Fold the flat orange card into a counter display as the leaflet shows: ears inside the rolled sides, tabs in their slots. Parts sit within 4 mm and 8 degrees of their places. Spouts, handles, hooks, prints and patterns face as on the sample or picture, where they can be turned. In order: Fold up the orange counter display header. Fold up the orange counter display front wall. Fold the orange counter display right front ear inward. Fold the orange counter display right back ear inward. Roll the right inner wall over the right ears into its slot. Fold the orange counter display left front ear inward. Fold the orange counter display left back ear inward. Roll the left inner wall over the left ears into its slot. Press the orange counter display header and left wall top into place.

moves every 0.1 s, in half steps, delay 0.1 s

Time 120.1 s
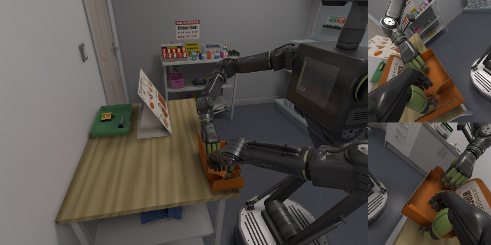C532 R531645428501600497514497401059t516511624i520589625m504581624r488579621l472581609e558575515 L537637387500600500515500401032t515477625i521430625m504429625r487429622l473427609e585560313

hold
hold
L503474492t500494500i500505500m500505500r500505500l500505500
L508454479
L509464456496502500500i500505500m500505500r500505500l500505500
L510490440493502499500t500496499m500501500r500503500e525482478
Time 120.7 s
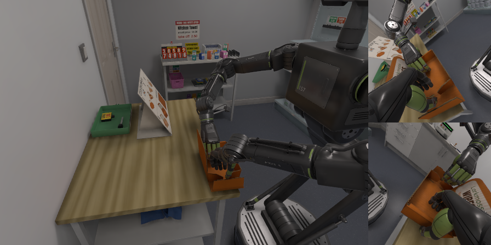C532 R531645428501600497514497401059t516511624i520589625m504581624r488579621l472581609e558575515 L538632385500600500515500401025t515473625i521433625m504433625r487433622l473431609e587558310

L506508455490500498500t501489497i500506499m500502499e511492491
L502522481490500498500t502484495i500509498m500504499l500501500e495504504
L499536498493500499500t500502500i501500500m500501500e489508509
L500542500496500500500t499509503m500500501e489512509
L504540498t498518506i500495501e491514509
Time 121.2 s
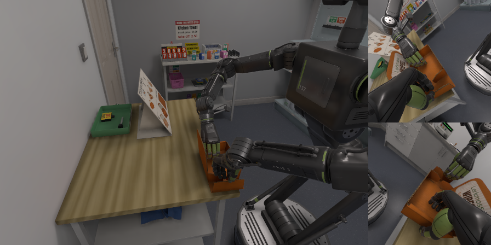C532 R531645428501600497514497401059t516511624i520589625m504581624r488579621l472581609e558575515 L538634376501600494515494401001t517455619i521441624m504437624r487436622l473433609e589556308

L500514500498500501500t499508502e497508503
Lt500501500
L503498501
Lt500493500i500504500m500505500r500505500l500505500
L499494503
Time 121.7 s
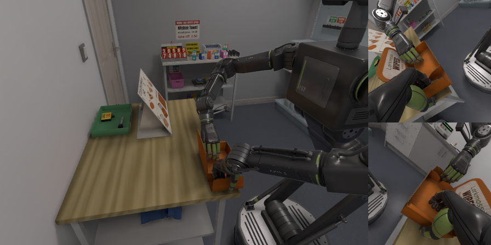C532 R531645428501600497514497401059t516511624i520589625m504581624r488579621l472581609e558575515 L539639376501600492514491401020t515471625i521436625m504436625r487436622l473434609e588558309

L497492503t500494500i500505500m500506500r500505500l500505500
Lt500494500i500505500m500506500r500506500l500506500
Lt500494500i500505500m500506500r500505500l500505500
Lt500494500i500505500m500506500r500506500l500506500
Lt500495499i500505500m500505499r500505500l500505500
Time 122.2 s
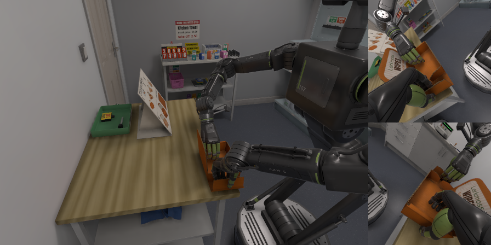C532 R531645428501600497514497401059t516511624i520589625m504581624r488579621l472581609e558575515 L539638376501600492514491401003t515462625i521443625m504444626r487444622l472442609e588558309

Lt500496499i500503500m500502499r500506500l500506500
L501498502t501488496i500503498m500503498r500502499
L502494504497498499500t502480493i500506497m501504498r501504498
L501486506t503475490i499507496m501505497r501504498
L500478513496500500500r501504498
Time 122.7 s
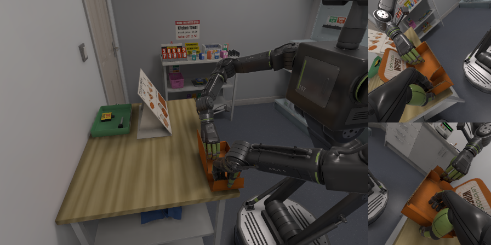C532 R531645428501600497514497401059t516511624i520589625m504581624r488579621l472581609e558575515 L539638377501600491515491402000t515461625i521447625m504447626r487447622l472448610e588557310

L499474518496500500500l501502499
L499474522495498498500t503477491
L497476523495498498500
L498478525l501503499
L496476524498498501500i500506498
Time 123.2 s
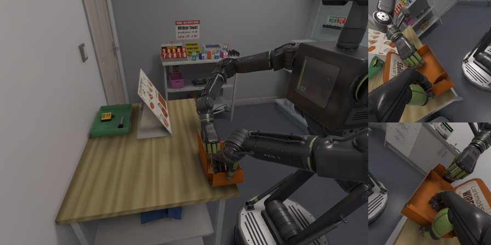C532 R531645428501600497514497401059t516511625i520589625m504581624r488579621l472581609e558575515 L538633380503599486514485402000t515461625i520448624m504447625r487447622l472447610e585553312

L496480520m500504498l502505498
R507528510 Lt503476490
Ri501497501 L498488510i500505498m500503499
Rt500505500
hold
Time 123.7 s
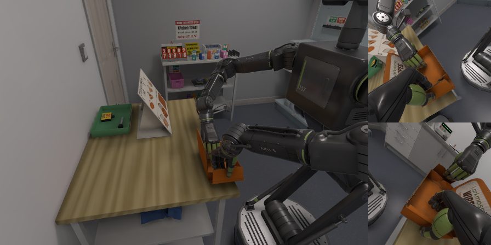C532 R532644428501600496515495401059t516510625i520588625m504580624r488579621l472581609e558575516 L538631382503599484514483402000t515462625i520448624m504448625r487447622l472446610e583552314

Rt500506500i501496500 Ll501504499
Rt500507500i501495500m500499501
hold
Rt500506499
Rt500505499 L497496503
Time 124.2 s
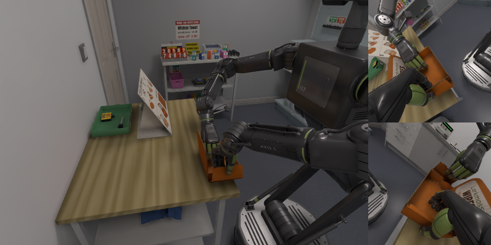C532 R532645428501600497514497401059t516511625i520589625m504581624r488579621l472581609e558575515 L538630383503599485514484402000t515461625i521448625m504447625r487447622l472447610e583552314

Rt500505500i500496501m500500501 L497496508498498501500
Rt500504500 L497494512
Rt500503500 L498494514
Ri501497500 L498496514498498501500i500505498
Rt500503500i501496500 L500496513
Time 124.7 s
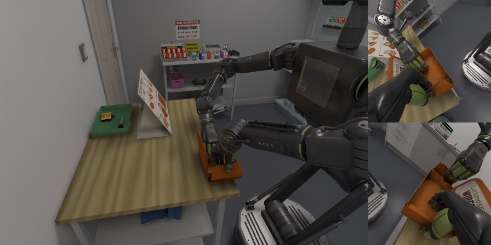C532 R532645428501600497514497401059t515511624i520589625m504581624r488579621l472581609e558575515 L538629385503599483514483402000t515461625i521448625m504447625r487447622l472447610e582551316

Rt500504500 L499496512e492488510
L498496514500498500500e492488510
Rt499503500i500497501 L498496514498498501500l501505498e492494510
L500496513i499504498
Rt499502500 L500498513498498501500
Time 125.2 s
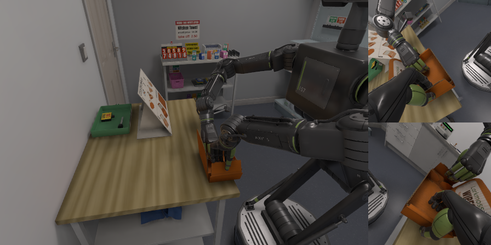C532 R531645428501600497515497401059t516511624i521589625m505581624r488579621l472581609e558575515 L538628388503598481514481403000t515461625i521448625m504447625r487447622l472446610e579549318

Rt500503500 L498498514l502505498
Rt500504500 L500498513500498500500
Ri501496500 L499498512500498500500
Rt500505500 L500500509
hold
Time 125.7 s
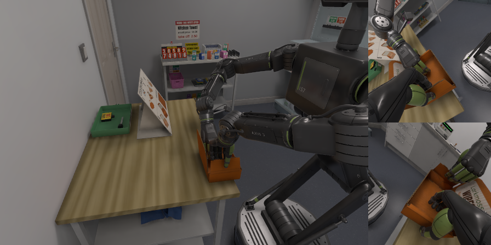C532 R532645428501600497515497401059t515511624i520589625m504581624r488579621l472581609e558575515 L537628391503598480514480403000t515461625i520448624m504447625r487447622l472447610e577548321

Rt500504500 Lm500503499
Rt500503500
Ri500497501 Lt502479492i500504499m500502499
Rt500502500 L502502499510496502500t501490497i500502499m500501499r500502499l501502499
L502506495526494503500t500501500i500499500m500499500r500499500l500499500
L504512489536496506500t500502500i500497500m500497500r500497500l500498500
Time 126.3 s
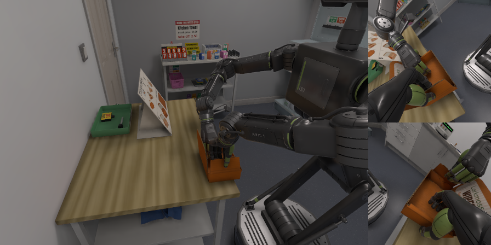C532 R531645428501600497515497401059t516511624i520589625m504582624r488579621l472581609e558575515 L537628392503599485515485402000t515462625i520448624m504447625r487447622l472446610e578549320

Rt500504500i501496500 L504522485538498507500t500503499i500495500m500495500r500495500l500498500
Rt500505500i501495500 L503528488538498507500t501510499i500486501m500487500r500488500l501488499
L501532493538498507500t501522497i500475501m500477500r500477500l503474497
Rt500504500i500496501 L502528499536498507500t502534496i500470501m500473500r501472500l505468495e542566481
L503518501536498507500t502533495i500477500m500480500r500478499l501475496e542562485
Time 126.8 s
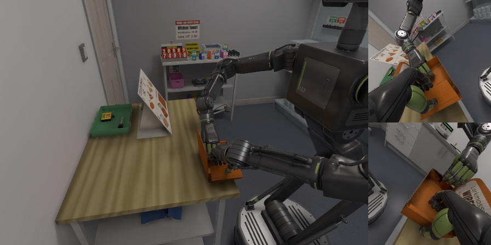C532 R532645428501600497514497401059t515511624i521589625m505581624r488579621l472581609e558575515 L537632390497598519516519403038t514481624i520428626m504429626r487429622l473424610e590565309

Rt500503500i500497501 L503508501538500507500t502525496m500485500r500485499l500491499e541564490
L502502499538500507500t502513497i501495500l499500501e540564495
Rt500504500i500496500 L502494499538500507500t504504500l500503502
Rt500505500 L503494497538500507500t502497501l499501500
L503494497538500507500t501493502e535562510
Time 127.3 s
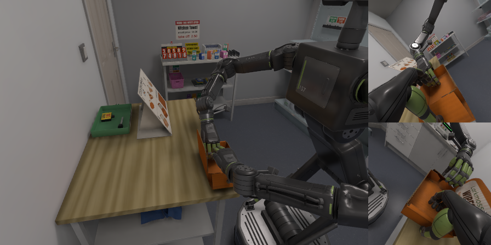C532 R532645428501600497515497401059t515511624i520589625m504581624r488579621l472581609e558575515 L537632392491586551514551415088t516513620i521410626m504410626r487409621l473408608e600580307

Rt500504500 L504494498538500507500t500491502
Rt500504500 L504496500540500506500t499492502l500501501e531570525
Rt500504500 L504500500540500506500t498492501
Rt500504500 L504508505530500504500t497493501e521556530
Lt497492501l500499500
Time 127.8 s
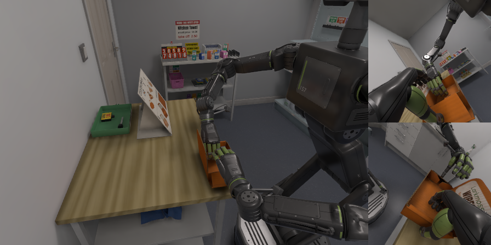C532 R532645428501600497515497401059t515510624i520588625m504580624r488579621l472581609e558575515 L537628388487566574511575435085t517510621i521410626m504410626r487409621l472409609e608594310

L501510517510502502500
Lt496492501
hold
Lt497496501
Lt498497500
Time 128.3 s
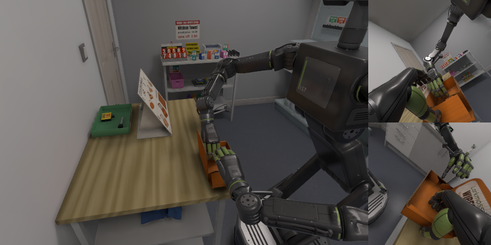C532 R532645428501600497514497401059t515510624i520588625m504581624r488579621l472581609e558575515 L537628389487563576510577437077t514501623i521410626m504410626r487409621l472409609e609597312

hold
Rt500503500i501497501 Lt499498500
L505494491e511506499
L506480471t501498501e522506494
L507482453e525506493
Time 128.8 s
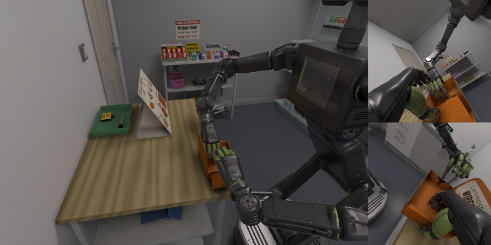C532 R531645428501600497514497401059t515511624i521589625m505581624r488579621l472581609e558575515 L538627388487562577510579439073t512498623i521410626m504410626r487409621l472409609e610598312

Rt500505500i500496500 L509498447t502499501e522508496
Ri500495500 L509518456e518516505
L504532472e511522515
L502528486e504518514
Rt500504500i501496501 L500512496
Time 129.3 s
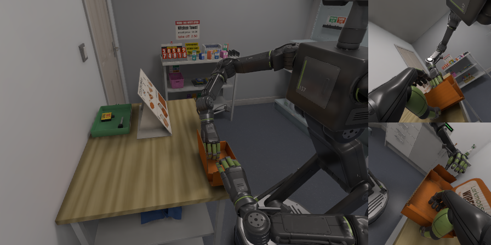C532 R532645428501600497514497401059t515511624i520589625m504581624r488579621l472581609e558575515 L539631377487561578510579439072t514497624i521410626m504410626r487409621l472409609e615602313

Rt500503500
Ri501497501
hold
R508528507t500504500i500496500 L500510509
R508532507t500505500 L497524521500498500500e498526525
R506534508 L496524528e498528529
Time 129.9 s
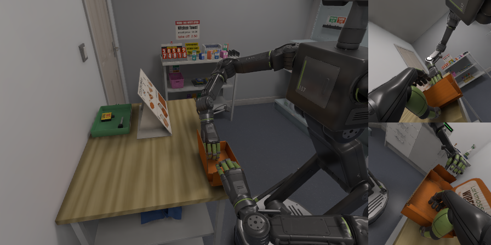C532 R532645428501600497514497401059t515511624i521588625m505581624r488579621l472581609e558575515 L539632377487562578510579439072t514497624i521410626m504410626r487409621l472409609e615603314

R507534510t500505500 L495510531
L496496528
L497486523
Rt500504500 L498480519
L496480520t501500501
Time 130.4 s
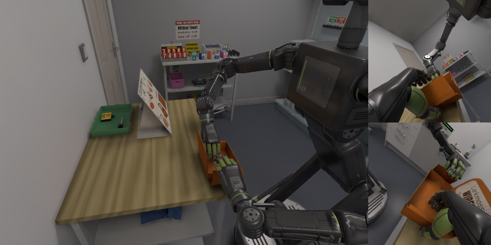C532 R532645428501600497515497401059t515510624i520588625m504581624r488579621l472581609e558575515 L538634385486562578510579439073t514497624i521410626m504410626r487409621l472409609e614607319

L495482522
Ri500497501 L496484524t501498501
L497488523
L497492521t501496500
L498496514
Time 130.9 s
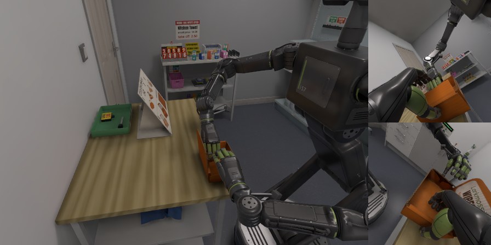C532 R532645428501600497515497401059t515510624i520588625m504580624r488579621l472581609e558575515 L537630390486562577510579439075t515499625i521410626m504410626r487409621l472409609e613607319

Lt501495500
Lt501494500
hold
Lt501496501i500501500m500502500r500503500l500502501
R507532510 L500504496t501498501i500511500m500512500r500512500l500512501
R507530510 L501510488t500499501r500512500
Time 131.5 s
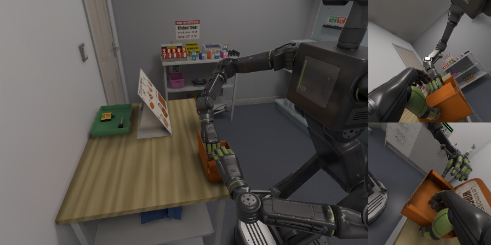C532 R532645428501600497515497401059t515510624i520588625m504581624r488579621l472581609e558575515 L537629392486562578510579439075t515499624i521410626m504410626r487409621l472409609e613608320

L502514486497502499500i500511500m500512500r500512500l500510499
L502514490493502499500t500502500i500511500m500512500r500512500l500508499
L500512496486500498500t501495500i500502499m500501499r500504500l500502500
L500510500478500495500t501493500
L500506504471500494500t501489500i500501499m500499499r500501500l500501500e488468475
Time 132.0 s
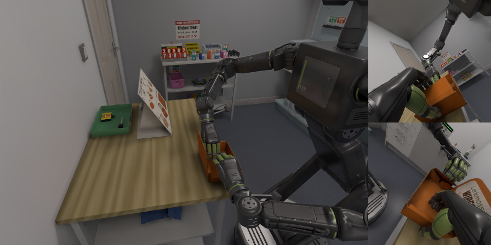C532 R532645428501600497515497401059t515510624i520588625m504581624r488579621l472581609e558575515 L538633389487566574511575435057t515499625i521426626m504427626r487427622l473425609e613607318

L501502506466500494500
L501500506464500494500t501492500i500504500m500504500r500504500l500503500
L501500506464500494500t501491500i500505500m500504500r500502500l500503500
L500500504467500495500t501489500i500505500m500505500l500503500
L500502504472500496500t501488499i499506499r500503499l500503500
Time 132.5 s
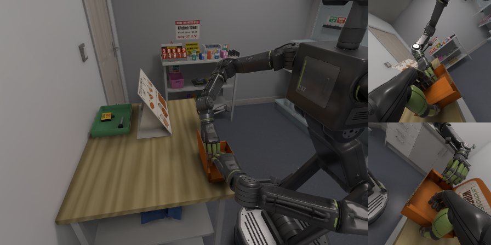C532 R532645428501600497515497401059t515510624i520588625m504581624r488579621l472581609e558575515 L538635389492586550514551415050t515491625i521427625m504426625r487427622l472427609e608598313

L502506504472500496500t501487499i499508499m500506499l500503500
L502508504471500494500t501486498i500509498m500508498l500503500
L501512502470500492500t501485498i500510498m500509498
L502516499468500493500t501484498i500511498e468470502
L501518497468498493500
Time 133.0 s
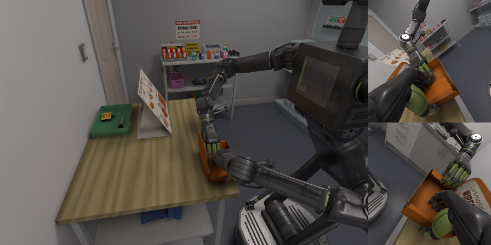C532 R532645428501600497515497401059t515511624i520589625m504581624r488579621l472581609e558575515 L538636391495596527515527405047t515488625i521427625m503426625r487427621l472432609e601591312

L502524495469498495500t501484498i500512498m501510498r501503500
Rt500504500 L501530493473500495500
L500538491475500494500t501485498i499513498m501510498r501503500
L502536490481500493500t501482497i499516497m500513497r500503500l500504500
Lt501479496m500511498r500500501l500505500
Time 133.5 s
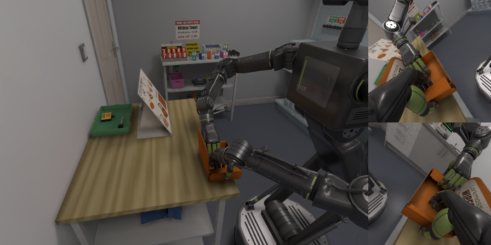C532 R532645428500600497514497401059t515511624i520589625m504582624r488579621l472581609e558575515 L537638391497600505516505401038t515482624i521430625m504429625r488429620l472432609e594586314

Rm500499501 Lt502477495i499515497m500511498l500505500
Rt500504500 Lt502476494i499515496m500511497
Lt502476494i499516496
Lt502475494i500517495m500512497
Lt501478495i500516496r500499502
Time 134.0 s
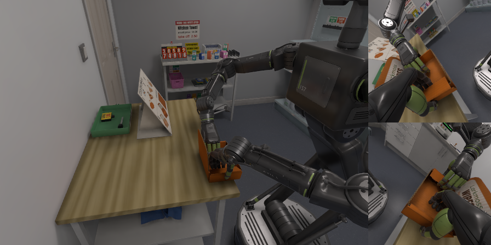C532 R532645428500600497514497401059t515511624i520589625m504582624r488579621l472581609e558575515 L537639391497600502516502401035t516480624i521431625m504431626r488429619l472437609e593586315

Lt501481496i499514496m501510497
L501520493506498495500t500491499i499506499m500504499r500500501
L501504502522498496500t500501500i499500500m500499500r500499500
L500492509535500499500t500502500i500497500m500497500r500497500l500497500
Rt500504500 L498484514541500503500t501502500i500495500m500495500r500495500l500495500
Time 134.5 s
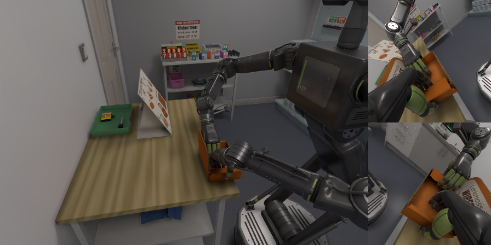C532 R532645428501600497514497401059t515511624i520589625m504581624r488579621l472581609e558575515 L537638392497599512517513402040t515485624i521431626m504430626r488429619l472438609e595587314

Rt500504500 L499482512542500505500t501508500i500485499m500487499r500487501l500483501
L500482504543500507500t501509500i500482499m500484498r500487502l499479501
L500484496543498507500t501508500i500486499l500484500
L500486491543498507500i500496500m500495500l502493499
L501488488541500508500i500502500m500501500l501495499
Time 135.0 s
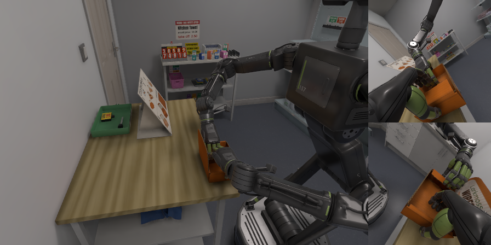C532 R532645428501600497515497401059t515510624i520588625m504581624r488579621l472581609e558575515 L537633394491587549515550415073t515499624i521411625m504412625r488414621l472415610e605596313

L501490488541500508500t500498500
L501494493528500504500t500496500m500501500
L501498497512500501500t500495500r500499500
Lt500494500
Lt500494500
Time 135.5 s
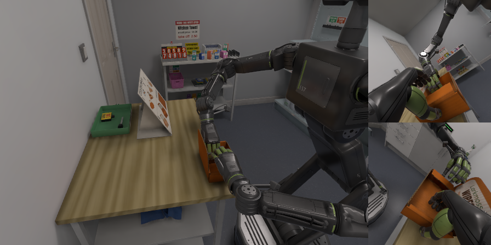C532 R532645428501600497515497401059t515510624i520588625m504581624r488579621l472581609e558575515 L537631392488572569512570429072t515500624i521413625m504413625r488414621l472411609e611604317

Lt500493500
Lt500493501
Lt500493501
Li500503500m500502500r500503500
L499502498t500497500i500513500m500512500r500512500l500510500
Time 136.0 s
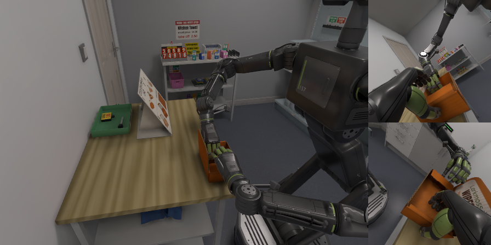C532 R532645428501600497515497401059t515510624i520588625m504581624r488579621l472581609e558575515 L537631392488572569512570429069t515498624i521414625m504413625r488413621l472411609e611604317

L497508495t500499500r500512500e498496496
L499512494i500512500m500512500r500512500l500509499
L500514491496500500500i500512500m500512500r500512500l500509499
L501514493493500499500i500511500m500512500r500511500l500511500
L499512494488500499500t500491501i500500499m500499500r500502500l500506500
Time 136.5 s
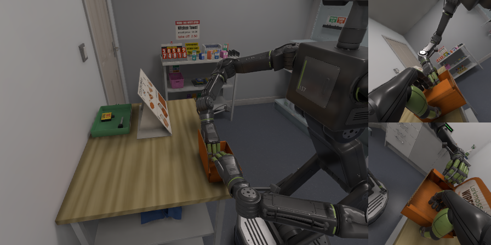C532 R532645428501600497515497401059t515510624i520588625m504581624r488579621l472581609e558575515 L537634390488573567512568428051t515497624i521432625m504431625r488431622l472426609e611604316

L499508498480500496500t500490500
L500506504471500494500t500487500i500500499m500498500r500501500l500503500
L500502509464500494500t500489499m500503499
L500500509464500493500t501489499i500506500m500505499r500505500l500504500
L499498507464500493500t501488499i500507500m500506499r500505500l500505500
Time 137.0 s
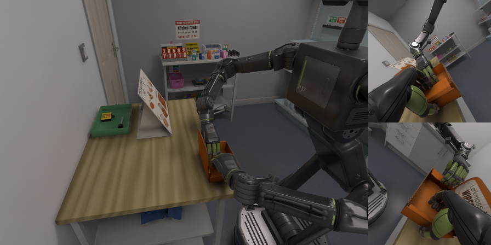C532 R532645428501600497515497401059t515510624i520588625m504581624r488579621l472581609e558575515 L537636390492588547515548413041t515488624i521433624m504431625r488435622l472433609e608598313

L498498510464500494500t501487498i500507499m500506499
L500500509463500495500t501485498i500507499m500507499r500502499l501504500
L499502507464500493500t501483498i500508499m501507499r500502499l501503500e458462504
L498504505464500493500t501483497i500508498m501508498l500503500
L499506503464500494500t501486498i500506499m500506499r500501500
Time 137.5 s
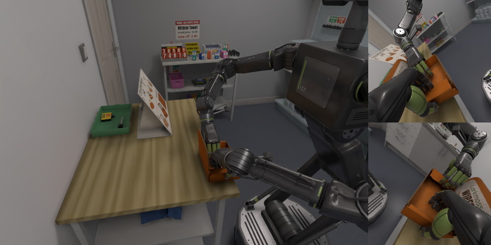C532 R532645428501600497515497401059t515510624i520588625m504581624r488579621l472581609e558575515 L537637391497599516517516403033t515484625i521438625m504434625r488438621l473439609e598589313

L500508500475498494500t500493499i500503499m500504499r500499500
L501508497487498495500
L502506495495500498500
Lt500491499m500505500
Lt500488498i499506499m500507499l500501500
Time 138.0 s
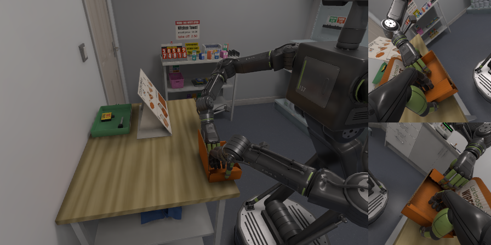C532 R532645428501600497515497401059t515511624i520589625m504581624r488579621l472581609e558575515 L537637392499600503517503402033t515484625i521438625m504434625r488437621l472440609e592585315

hold
L501502497t500486498i499508499m500508499l500502500
L499496503497502497500t501485498i500508498
L499494507t501483497i500509497m500509498
L498494510
L499492512t501480496i499509497
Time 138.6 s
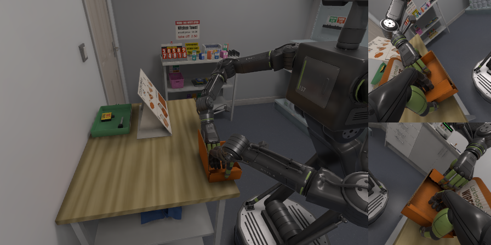C532 R532645428501600497515497401059t515511624i520588625m504581624r488579621l472581609e558575515 L537637392500600502516502401032t515484625i521439626m504436626r488437621l472442609e591585316

L500492513t501479496i499510497
L500492513t501477495
Lt502476495i500511496m501508497r500501500
L499492507t502475495i500512496
Lt502474494m501509496
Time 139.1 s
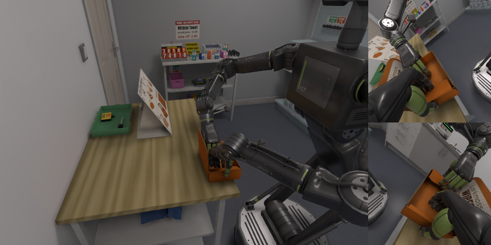C532 R532645428501600497515497401059t515510624i520588625m504581624r488579621l472581609e558575515 L537637394500600501516501401033t515485625i521439626m503436627r488437621l472442609e590585317

Lt501473494i499513495r500501500
Rt500504500 L500494504t501472494i499514495m500510496
L501496502t501475494i499512495m500509496
L500500500t501480496i499510496m501508496
L500504500500500500500t501483497i500509497m501507497
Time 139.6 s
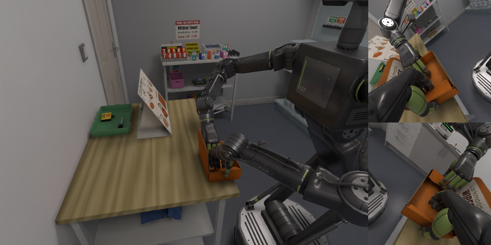C532 R532645428501600497515497401059t515510624i520588625m504581624r488579621l472581609e558575515 L537637393500600501516501401032t515484624i521439626m503436626r488439621l472442609e590585317

L500506500t501486498i500507498
L500508500t500488499i500505499
L502510499500500500500i500503499m500503500r500499500l501502500
L502514499
L501516497t500494499i500503499m500501500
